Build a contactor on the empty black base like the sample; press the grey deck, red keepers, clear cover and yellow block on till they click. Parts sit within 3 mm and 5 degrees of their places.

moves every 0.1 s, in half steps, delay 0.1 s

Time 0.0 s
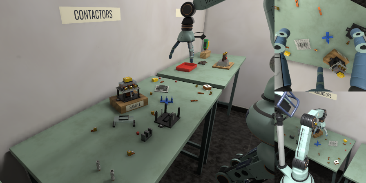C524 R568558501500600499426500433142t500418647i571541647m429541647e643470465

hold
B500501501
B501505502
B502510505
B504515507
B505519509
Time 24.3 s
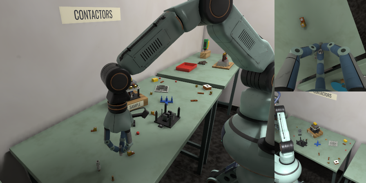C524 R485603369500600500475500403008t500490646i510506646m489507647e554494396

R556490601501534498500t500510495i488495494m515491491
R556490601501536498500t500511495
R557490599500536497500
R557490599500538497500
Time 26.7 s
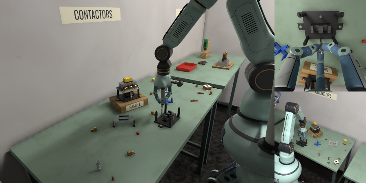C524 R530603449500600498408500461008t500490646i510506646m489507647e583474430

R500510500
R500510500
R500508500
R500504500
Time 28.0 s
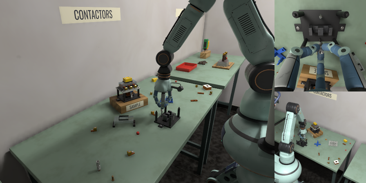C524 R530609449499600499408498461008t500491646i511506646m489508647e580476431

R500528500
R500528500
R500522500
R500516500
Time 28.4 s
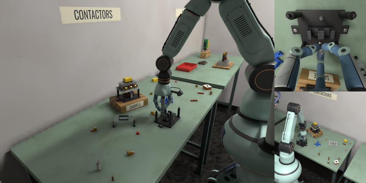C524 R531615449499600499408498461008t500490646i511506646m489508647e576479433

R500512500t501506498m513492492
hold
R500502500
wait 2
Rt501503498i495499498m507496496
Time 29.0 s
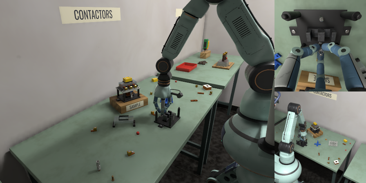C524 R531617449499600499408498461008t500490646i511506646m489508647e574480434

Rt500499500i499500500m501500500
Rt500498500i502501500m498501500
Rt500496500i504502500m497502500
Rt500496500i504503500m497502500
Rt500495500i503502500
Ri500501500m499500500
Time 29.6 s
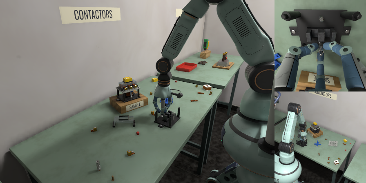C524 R531617449499600499408498461017t500486646i515509646m486510647e574480434

hold
Rt500499500i500499500
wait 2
R500486500
R498470499t500497500i502502500m498500499
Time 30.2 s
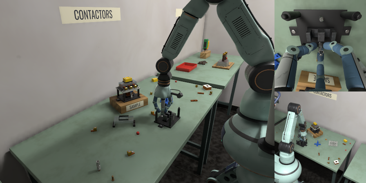C524 R531617449499600499408498461019t500483646i515508646m485510647e574480434

R496456495
R491450488m498501500
R473446469500498500500
R456448446500494500500
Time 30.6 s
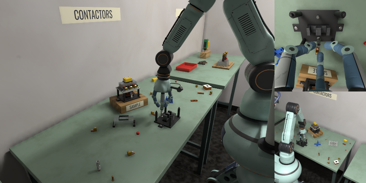C524 R529607447498600499408498461024t500480646i517510646m483510646e579476431

R437464424500492500500
R425480410500492500500
R422494405498490499500
R421502402498488499500
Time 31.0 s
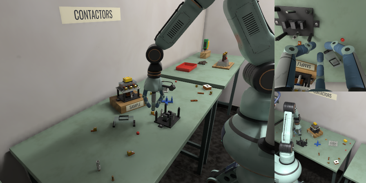C524 R515600430499600499410499456024t500480646i517510646m483510647e578475424

R421506402500486500500
R421506402499486502500
R423506403499488502500
R421506402500486500500
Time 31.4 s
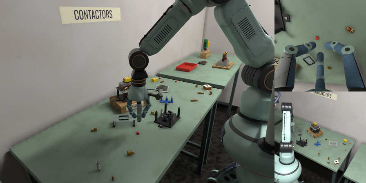C524 R498601408500600500415499447024t500480646i517510646m483510647e566482416

R421506402500486500500
R422504405499488502500
R422504405499488502500
R422506405499488502500
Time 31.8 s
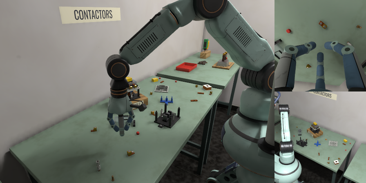C524 R480602387500600500421500439024t500480646i517510646m483510647e554493405

R428508412499490502500
R437512421499492502500
R454522442
R468530463499496502500
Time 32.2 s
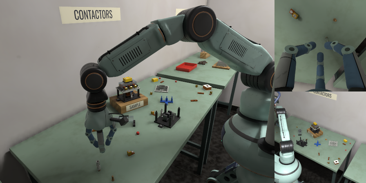C524 R466604369500600500425500433024t500480646i517510646m483510647e544508394

R483530482
R493528492
R498516499
hold
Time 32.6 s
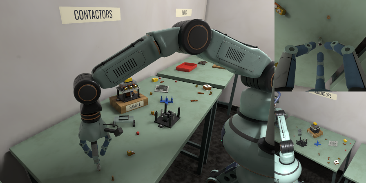C524 R462611365500600500426500432024t500480646i517510646m483510647e540517391

hold
R500508500
R500518500
R500526500
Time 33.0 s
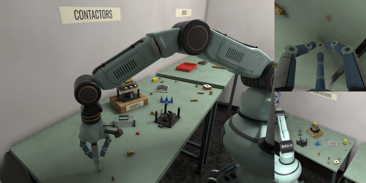C524 R462612365500600499426500432024t500480646i517510646m483510647e540517391

R500528500
R500526500
R500520500
R500510500
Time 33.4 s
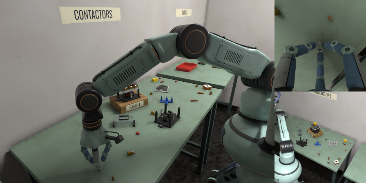C524 R462617365500600500426500432024t500480646i517510646m483510647e538520390

R500504500
Rt500505500i496498500m504497500
hold
Rt500505500i496498500m505497500
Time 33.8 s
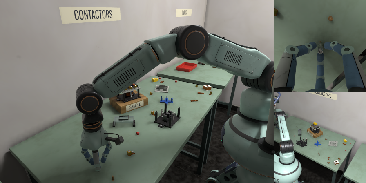C524 R462618365500600500426500432020t500482647i515509646m485509647e538521390

Rt500505500i496497500m505497500
Rt500505500i496497500m505497500
Rt500505500i496497500m505497500
Rt500502499i498499499m504498498
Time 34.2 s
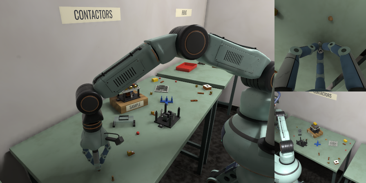C524 R462618365500600499426500432010t500487647i512507647m489506648e538521390

Rt500506496i493496495m509495494
Rt500510494i488493492m514492491
Ri486492492m514492491
Rt500510495i487493493
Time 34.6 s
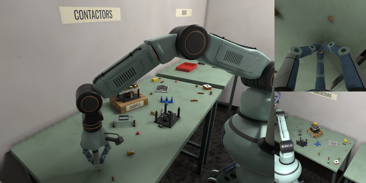C524 R462618365500600500426500432008t500489646i511506646m490506647e538521390

hold
hold
R502486501m513491491
R502472501
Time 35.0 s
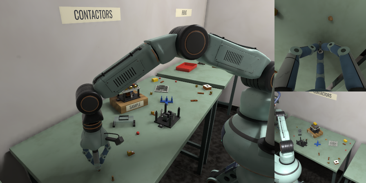C524 R463618365500600500426500432008t500489646i511506646m490506647e538521390

R503460500
R505454504
R519448517500506500500
R537450534500514500500
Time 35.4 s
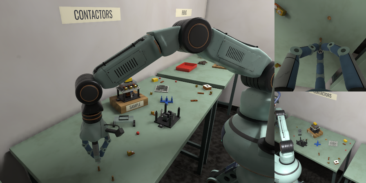C524 R464609366500600499426499433008t500488646i510506646m490506646e540516391

R561464555498524499500
R578478572500532497500
R585486580500538497500
R586490578500542497500
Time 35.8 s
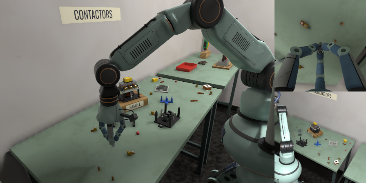C524 R478602379500600499414499449008t500488646i510506646m490506646e549499399

R589490578500546497500
R587490577500548497500
R586490578500550497500
R586490578500550497500
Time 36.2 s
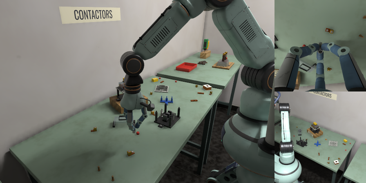C524 R497600396500600498402500481008t500488646i510506646m490506646e562485409

R586490578500550497500i488495493
R587490577498550499500
R588490580498550499500
R586490578500546497500
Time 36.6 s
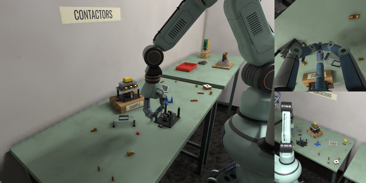C524 R516598413499600497402500520008t500489646i510506646m490506646e577475417

R584490577500544497500
R584490577500540497500
R576494568498534499500
R566502558500526500500
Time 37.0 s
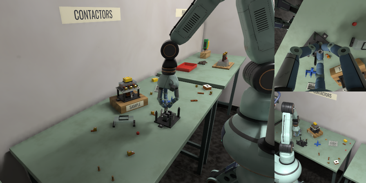C524 R534596429499600496413501550008t500489646i510506646m490505646e591469422

R549514545501518498500
R530524530501512498500
R513528515501506498500
R506526505
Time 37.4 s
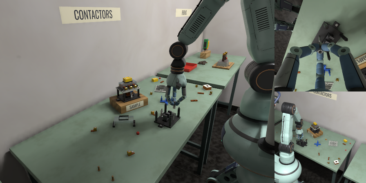C524 R544599438498600495420502560008t500489646i510506646m490505646e596468424

R502516501
hold
hold
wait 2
R498506499
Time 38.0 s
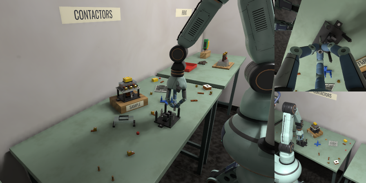C524 R544602438499600496420502560008t500489646i510506646m490505646e593469425

R497512500
R497514500
R500512500
R501510498
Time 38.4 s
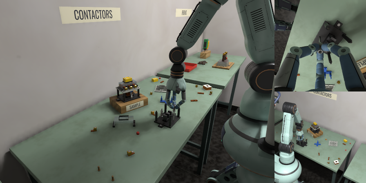C524 R544604438499600496420502560008t500489646i510506646m490505646e591470425

R500508500
hold
hold
hold
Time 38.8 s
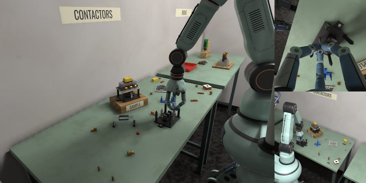C524 R544606438499600496420502560008t500489646i510506646m490505646e590470426

R500504500
R500508500
R500510500
R500510500
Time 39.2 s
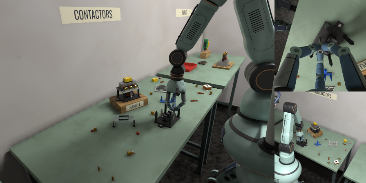C524 R544607438499600496420502560008t500489646i510506646m490505646e589471426

R500514500
R500520500
R500526500
R500528500
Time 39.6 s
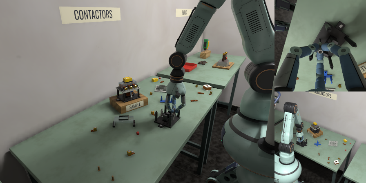C524 R544610438499600496420502560008t500489646i510506646m490505646e586472427

R501526498
R500522500
R500516500
R500512500
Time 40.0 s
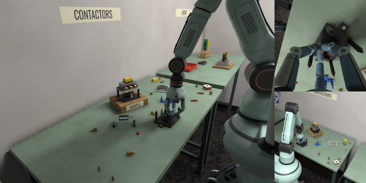C524 R544616438499600496420502560008t500489646i510506646m489505646e581475429

Ri489494494m514492492
hold
hold
Rt500505497i494497497m507496496
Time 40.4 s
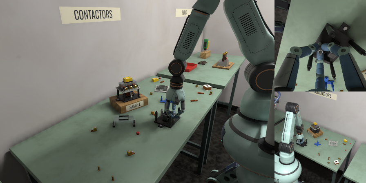C524 R544617438499600496420502560008t500489646i510506646m490506646e580476430

Rt500499500i499500500m500499500
Rt500498500i502501500m498501500
Rt500496500i503502500m497502500
hold
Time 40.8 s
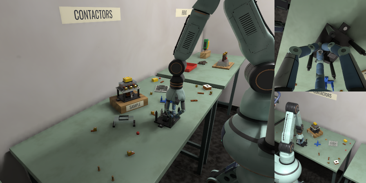C524 R544617438499600496420502560011t500487646i511507646m488506647e580476430

Rm498501500
Rt500499500m498501500
Rt500499500i501501500
hold
Ri501500500
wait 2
R500486500
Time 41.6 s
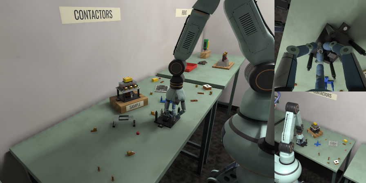C524 R544617438499600496420502560018t500483646i514508646m485508647e580476430

R500470500
R502458504
R507452510t500493501i506504501m495503500
R521446531500506500500t500482501i516509501m484509500
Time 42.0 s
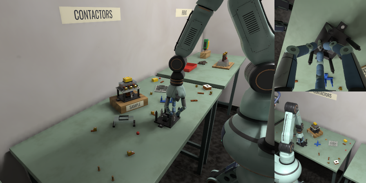C524 R544612438499600496420501560018t500483646i515508646m485508647e585473428

R539450555501514498500t500480500i518510500m482511500
R552466580501520498500
R556482598501524498500
R560496606504528498500i503502500
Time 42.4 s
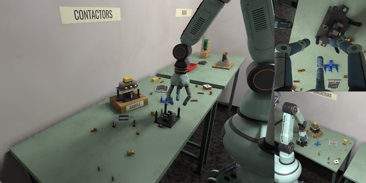C524 R551601449498600496426501567057t500463647i531518647m468518647e597468427

R563504606504530498500
R565508605504532498500
R567510604504534495500
R569510604504534495500
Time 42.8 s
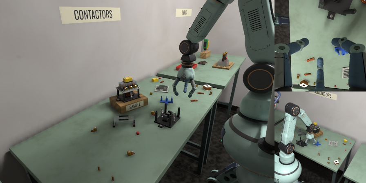C524 R565601472498600498443501582062t500461647i534519647m466520647e599469433

R573508602505534496500
R576508598505536496500
R577510597505538496500
R581510595502538497500
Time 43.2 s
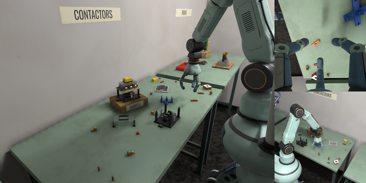C524 R580603494499600500466500594062t500461647i534519647m466520647e601472444

R582510593502536497500
R585510593504536495500
R585510590504538495500
R584510587504536495500
